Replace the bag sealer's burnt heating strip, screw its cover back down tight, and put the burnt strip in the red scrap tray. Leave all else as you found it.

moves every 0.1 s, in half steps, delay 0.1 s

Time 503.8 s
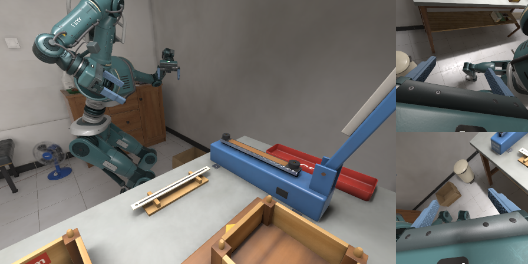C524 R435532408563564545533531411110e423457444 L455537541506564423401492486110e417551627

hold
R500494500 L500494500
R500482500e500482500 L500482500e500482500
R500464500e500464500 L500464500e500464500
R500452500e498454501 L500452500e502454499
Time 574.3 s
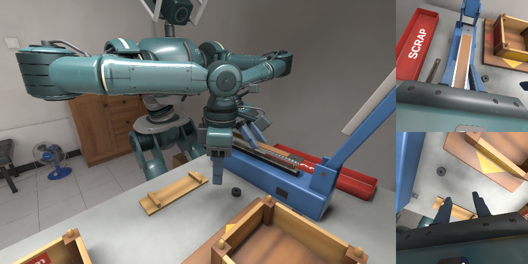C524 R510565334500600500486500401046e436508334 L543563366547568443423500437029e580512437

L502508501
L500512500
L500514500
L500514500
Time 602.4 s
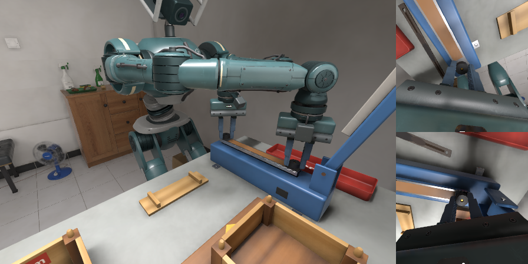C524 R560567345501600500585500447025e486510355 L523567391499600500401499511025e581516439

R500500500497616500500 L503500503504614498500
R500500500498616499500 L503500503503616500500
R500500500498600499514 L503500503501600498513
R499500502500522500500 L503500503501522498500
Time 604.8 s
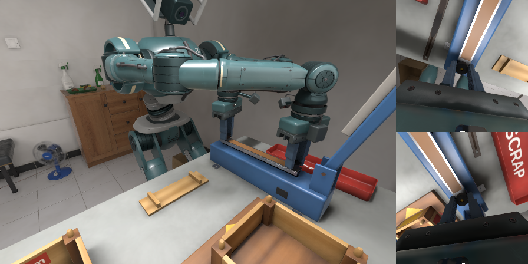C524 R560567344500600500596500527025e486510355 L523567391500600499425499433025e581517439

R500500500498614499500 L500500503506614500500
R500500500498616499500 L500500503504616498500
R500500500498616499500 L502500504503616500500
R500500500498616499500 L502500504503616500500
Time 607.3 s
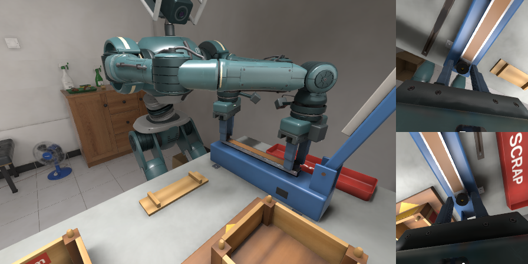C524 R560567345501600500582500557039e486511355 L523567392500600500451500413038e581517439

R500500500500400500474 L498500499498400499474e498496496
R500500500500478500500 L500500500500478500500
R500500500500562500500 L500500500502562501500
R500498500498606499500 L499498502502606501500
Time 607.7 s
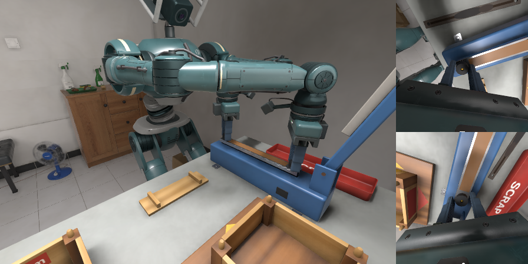C524 R560567345500600500539500592030e486512355 L523568392500600500506500400026e581517439

R500498500498614499500 L499498502503614500500
R500498500500616500500e502492501 L500498503503618500500
R500498500500616500500 L500498503503616500500
R500498500498614499500 L500498503503614500500
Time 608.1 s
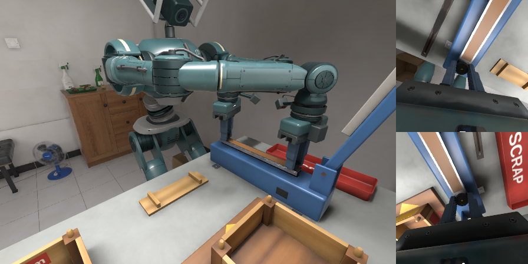C524 R560567345500600500596499527025e486511355 L523568391500600499425500434026e581516439

R500498500497614500500 L500498503504614501500
R500498500499616502500 L500498503504616498500
R500498500498616499500 L500498503504616498500
R500498500498614499500 L502498504503614500500
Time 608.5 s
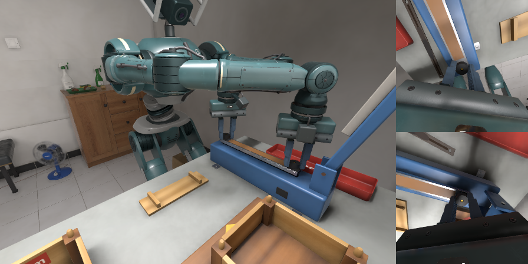C524 R560567345500600500589500455025e486511355 L523568391499600500400499501026e581516439

R500498500498614499500 L503498503503614500500
R500498500497614500500 L503498503503614500500
R500498500497600500514 L503498503503600500513
R499498502500522500500 L503498503501522498500
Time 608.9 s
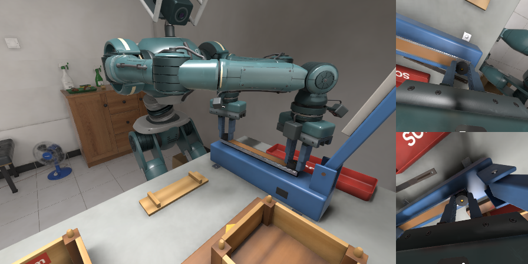C524 R560567345500600500527500404025e486510355 L523568391499600500434500575026e581515439

R499500502500436500500 L502498501500438500500
R500502500500394500500 L500500500500394500500
R500502500500386500500 L500500500500384500500
R500500500500386500500 L500500500498386499500
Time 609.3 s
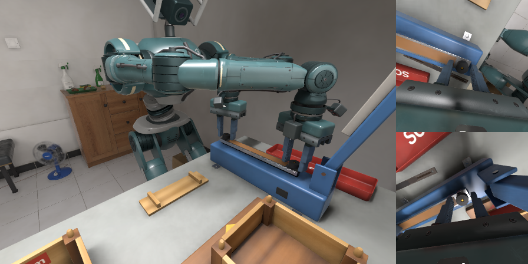C524 R560567345501600500557500418039e486511355 L523567392500600500413500549039e581515439

R500500500500386500500 L500500500498386499500
R500500500502386501500 L500502500498386499500
R500500500502386501500 L500500500498386499500
R500500500500384500500 L500500500498384499500
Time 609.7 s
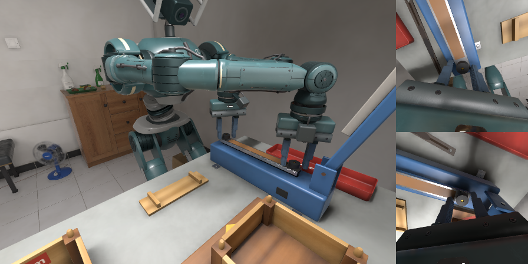C524 R560567345500600500597500476039e486511355 L523568392500600500402500478039e581516439

R500500500500384500500 L500500500498386499500
R500500500500386500500 L498500499497386500500
R500500500502386501500 L498500499497384500500
R500500500502386501500 L500500500498386499500
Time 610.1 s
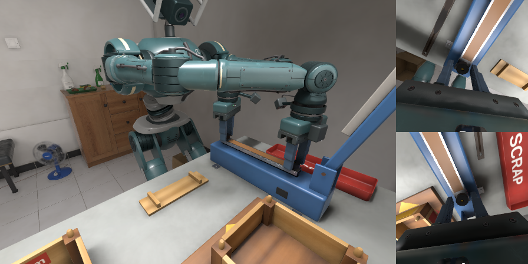C524 R560567345501600500582500557039e486511354 L523567392500600500451500413039e581517439

R500500500500400500474 L500500500500400500474e502500501
R500500500500478500500 L500500500500478500500
R500500500500562500500 L500500500500562500500
R500502500500606500500 L500500500502606501500
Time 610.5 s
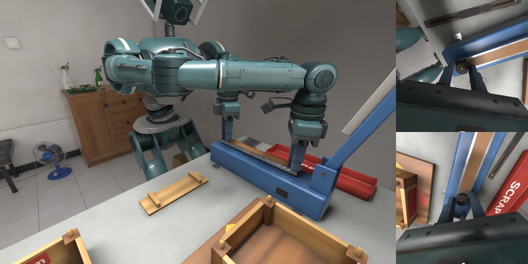C524 R560567345501600500539500592028e486511355 L523567392500600500506500400029e581518439

R500502500498614499500 L499500502503614500500
R500502500498616499500 L499500502503616500500
R500502500500614500500 L500500503503616500500
R500502500500614500500 L500500503504616501500
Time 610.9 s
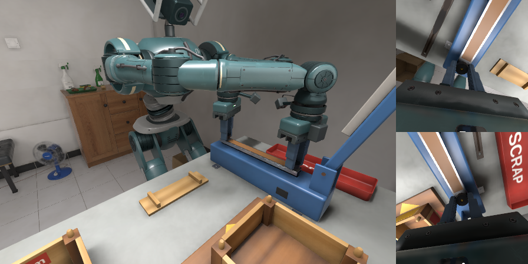C524 R560567345501600500593499537025e486511354 L523567391500600499433500426026e581517439

R500502500500618500500 L500500503504616501500
R500502500500618500500 L502500501503616500500
R498502499500618500500 L502500501501618498500
R500500500499618502500 L502500501501618498500
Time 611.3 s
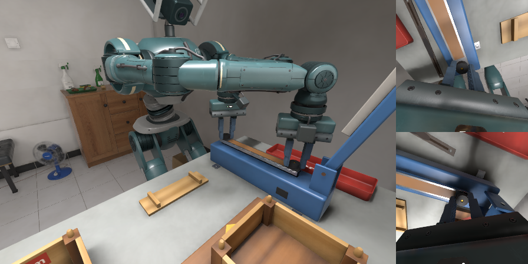C524 R560567345501600500590499456026e486511355 L523567392499600500400499499025e581516439

R498500499499610502500 L502500501502610501500
R500500500500572500500 L502500501502572501500
L501500498501530498500
R500500500500508500500
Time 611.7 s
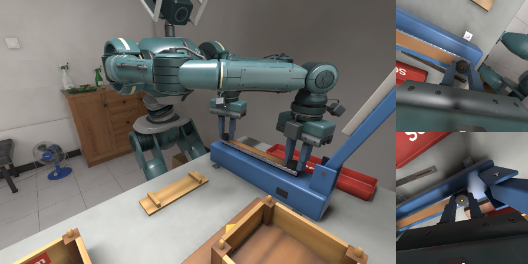C524 R560567344500600500541500409025e486511355 L523567392499600501423499564026e582515439

hold
hold
L498500499499548502500
L498500499500586500500
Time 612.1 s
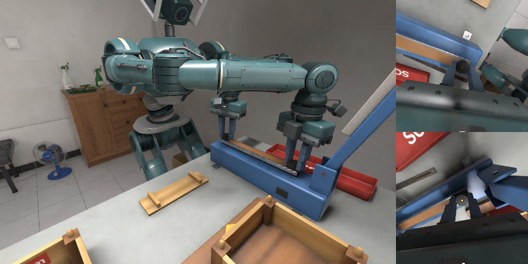C524 R560567344500600500539500408025e486511355 L523567392500600501425499566026e581515439

L500500500500568500500
L500500500500528500500
hold
hold
